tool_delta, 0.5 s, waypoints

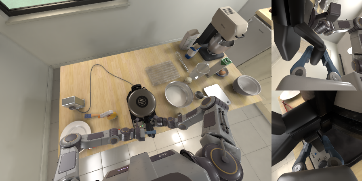R 100 762 35, -81 58 9, 10 -1 99, 26. L 111 642 -38, 99 16 5, 16 -99 6, 18. Base. Camera 1760, 0 93 36, 100 0 0

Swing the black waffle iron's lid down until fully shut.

R500499500500500501522 L499494500501501502519
